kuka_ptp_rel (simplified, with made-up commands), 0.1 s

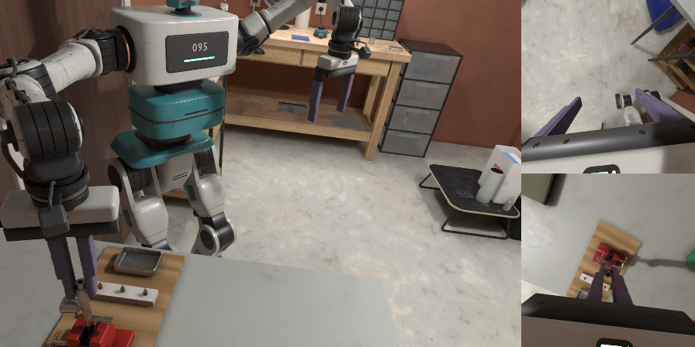R joints 92 47 -77 42 80 -101 -156, 564 -506 170, 0 0 -100, -50 -87 0, 17. L joints -33 133 40 110 123 -78 43, 410 272 228, 0 0 -100, 0 -100 0, 128. Torso joints 337. Camera 990 -607 629, -58 62 -52, 68 72 10

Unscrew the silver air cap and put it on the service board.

R: PTP_REL {A1 0.02, A2 0.08, A3 0.03, A4 0.20, A5 -0.04, A6 -0.05, A7 -0.58}
R: GRIP(31.8)
L: PTP_REL {A1 0.07, A2 -0.05, A3 -0.01, A4 0.04, A5 0.00, A6 -0.03, A7 0.00}
